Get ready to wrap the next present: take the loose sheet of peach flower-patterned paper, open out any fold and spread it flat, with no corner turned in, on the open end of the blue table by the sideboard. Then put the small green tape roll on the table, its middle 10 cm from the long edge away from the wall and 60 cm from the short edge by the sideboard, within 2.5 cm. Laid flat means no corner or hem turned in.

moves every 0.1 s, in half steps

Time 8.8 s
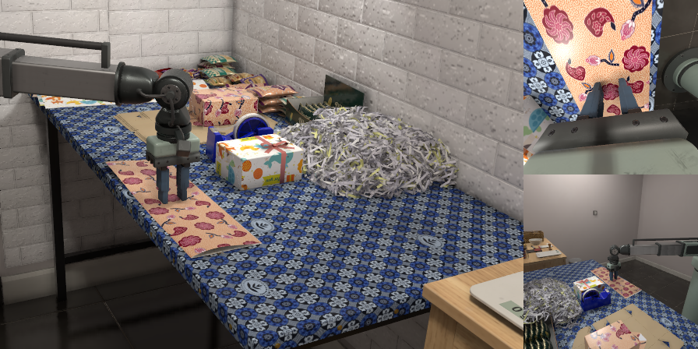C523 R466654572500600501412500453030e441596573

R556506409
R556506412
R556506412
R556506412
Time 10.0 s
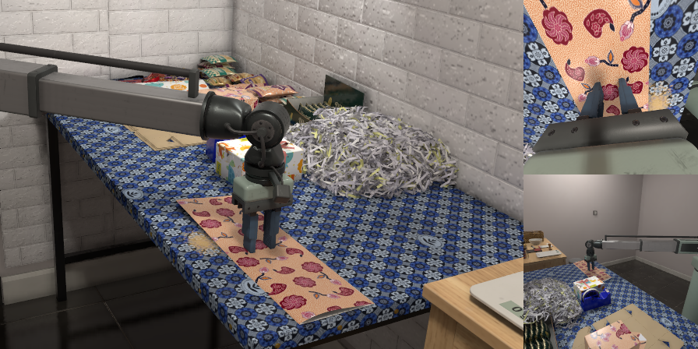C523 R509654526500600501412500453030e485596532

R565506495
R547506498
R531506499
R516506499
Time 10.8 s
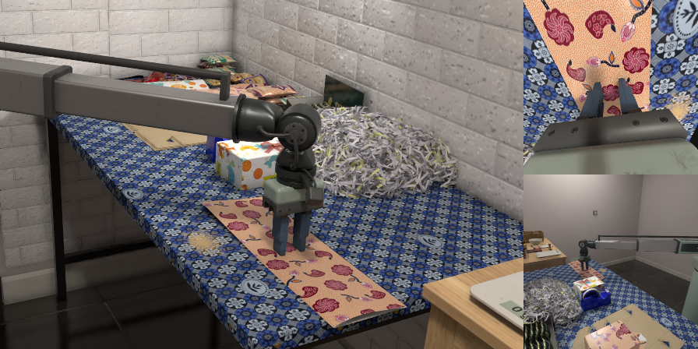C523 R520654525500600500411500453030e496596531

R502508501500538500500
R502508501500554500500
R502506501500568500500
R502506501500576500500
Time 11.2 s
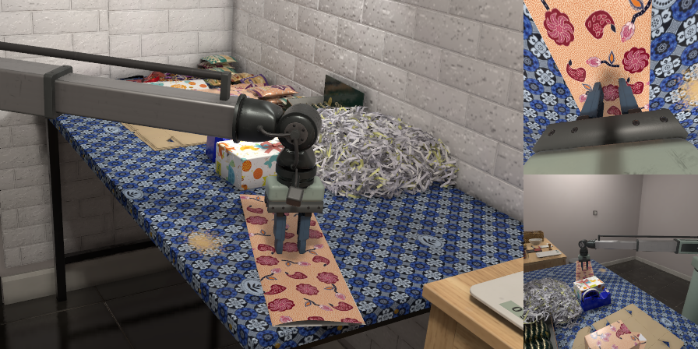C523 R521654525500600500400500496030e496596531

R500508500500576500500
R500506500500576500500
R499506502500576500500
R500508503500576500500
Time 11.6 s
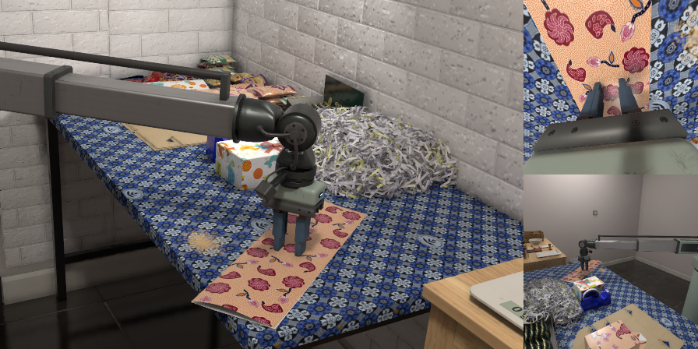C523 R520654525500600500414500551030e496596531

R502508501500574500500
R502506501500576500500
R502506501500578500500
R500508503500576500500
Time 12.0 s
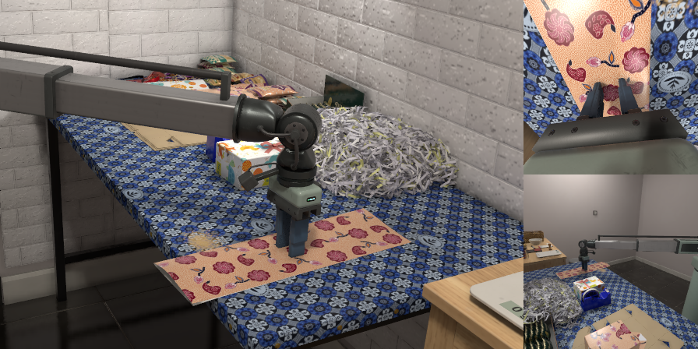C523 R521654525500600500454500589029e496596531

R499508502500576500500
R500506500500576500500
R502506501500576500500
R502508501500578500500
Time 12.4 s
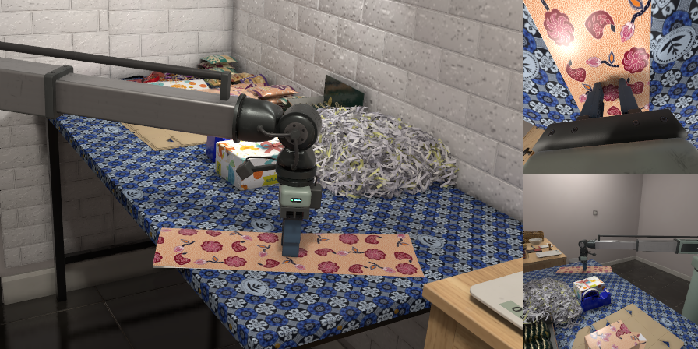C523 R521654525500600500509500600029e496596531

R500508500500576500500
R496506499500568500500
R485506496500552500500
R470506489500540500500
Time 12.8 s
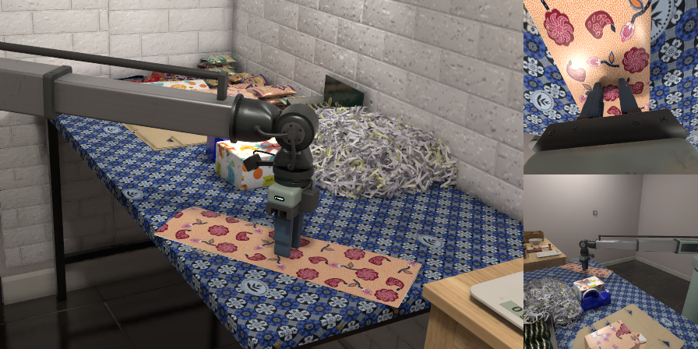C523 R519654525500600500548500588029e495596531

R454508484500536500500
R442508480500534500500
R427506476500532500500
R418506472500532500500
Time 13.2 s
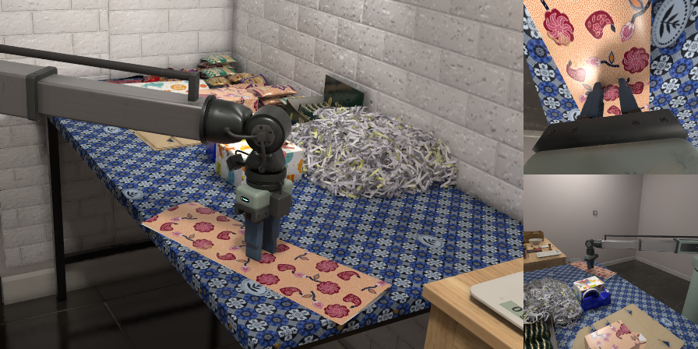C523 R505654520501600500571500571029e483596527

R417506471500534500500
R424508474502534501500
R432508477502534501500
R446506481499528502500
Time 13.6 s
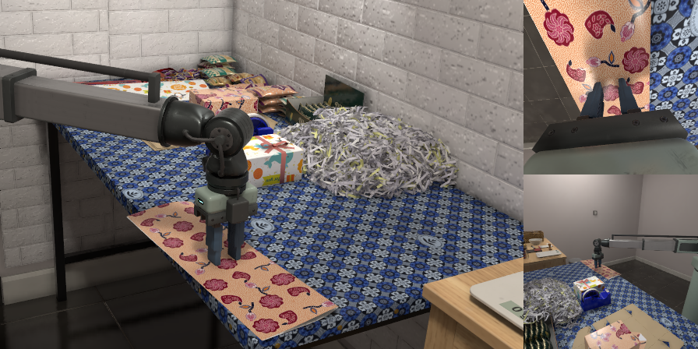C523 R492654515500600500585499553029e468596522

R460506486499516502500
R473506492500506500500
R485506496
hold
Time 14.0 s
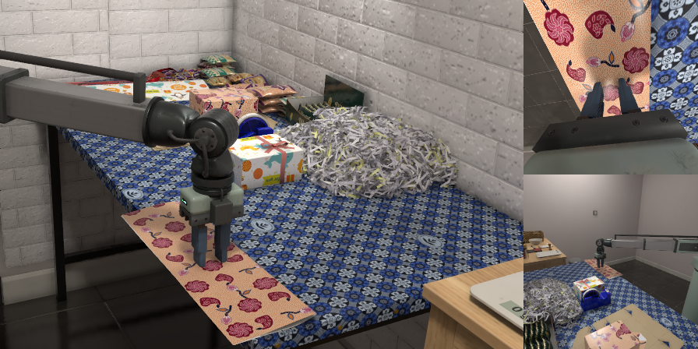C523 R486654513500600500588500547029e462596521

hold
R500486500502500497515
R500468500506500489500
R498446499512500474500
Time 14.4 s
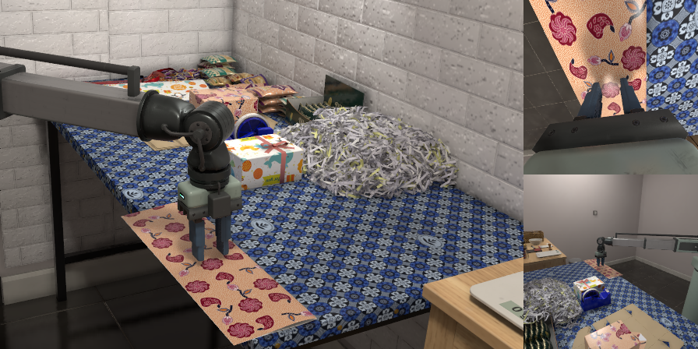C523 R486649513506600503588493547039e460593520

R496436499519500462500
R477442490524500456500
R459460478527500452500
R447480471525498451500
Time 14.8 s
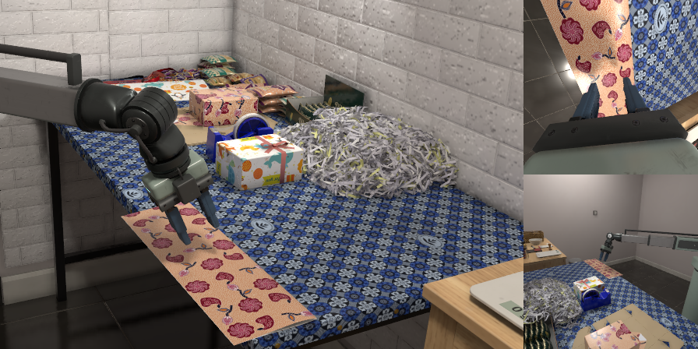C523 R480639510538590521580457542044e439586510

R441496469525498451500
R439502468526500454500
R439504468526500454500
R441510469524500453500
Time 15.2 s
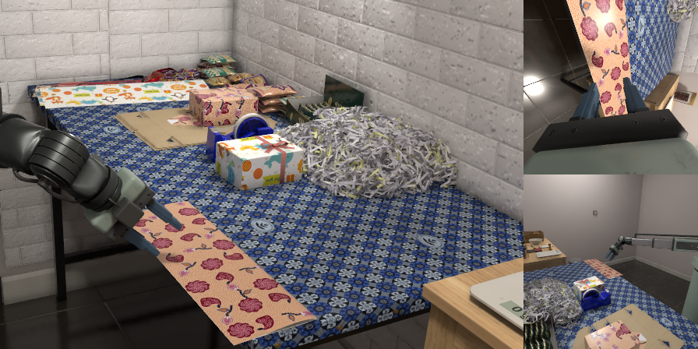C523 R467639502566566537558425531044e411598496

R445520473524500453500
R465538483526500454500
R489554494526500454500
R515558507523500454500
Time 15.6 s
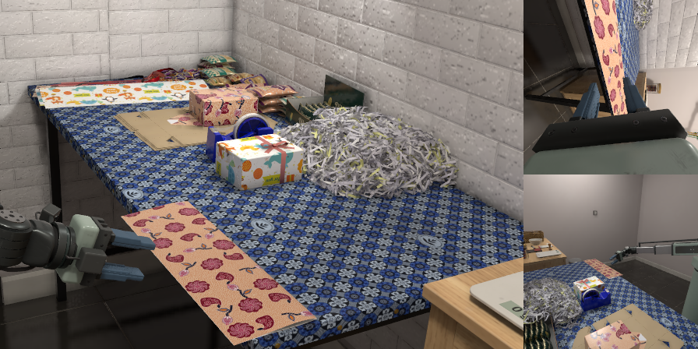C523 R461648500583532546528405515044e394621488

R531552516523500454500
R543534523518500464500
R546514523514500475500
R538504519508498486500
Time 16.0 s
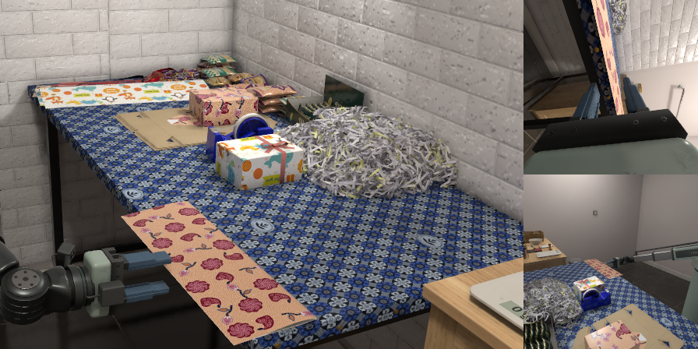C523 R469655504587506548506400503044e399643490

R528502516
R513500510500500500500
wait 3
R500500500500500500494
hold
hold
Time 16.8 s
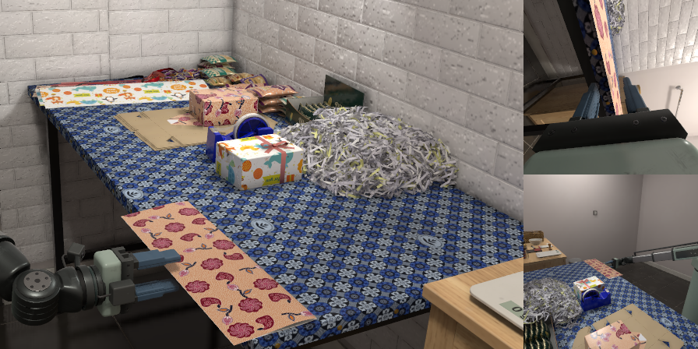C523 R472655506587504549503400502044e403645491

hold
hold
R500500500500500500494
hold
